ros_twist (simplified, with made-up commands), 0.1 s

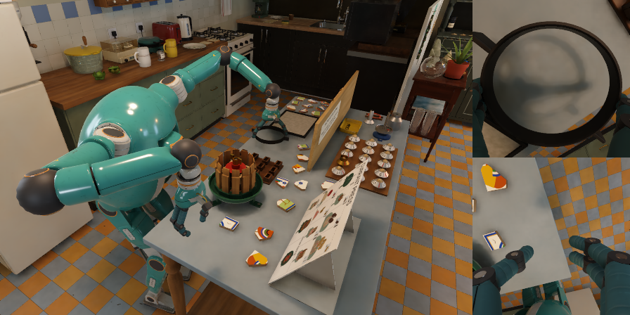R 375 -356 185, 0 0 -100, -52 -86 0, 45, tips 0 -32 145, 12 31 147, -12 31 147. L 484 421 57, 1 2 -100, -90 -44 -2, 126, tips 0 84 139, 12 -84 140, -12 -84 140. Base. Camera 622 -883 803, -19 80 -57, 97 24 1

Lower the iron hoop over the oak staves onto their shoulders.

right_twist: {linear: {x: 0.000, y: 0.000, z: 0.000}, angular: {x: 0.00, y: 0.00, z: 0.00}}
right_gripper: {position: 0.045}
right_thumb: {thumb_x: 0.000, thumb_y: 0.000, thumb_z: 0.000}
right_index: {index_x: 0.000, index_y: 0.000, index_z: 0.000}
right_middle: {middle_x: 0.000, middle_y: 0.000, middle_z: 0.000}
left_twist: {linear: {x: -0.029, y: -0.198, z: 0.156}, angular: {x: -0.03, y: 0.06, z: 0.69}}
left_gripper: {position: 0.126}
left_thumb: {thumb_x: 0.000, thumb_y: 0.000, thumb_z: 0.000}
left_index: {index_x: 0.000, index_y: 0.000, index_z: 0.000}
left_middle: {middle_x: 0.000, middle_y: 0.000, middle_z: 0.000}
cmd_vel: {linear: {x: 0.000, y: 0.000}, angular: {z: 0.00}}
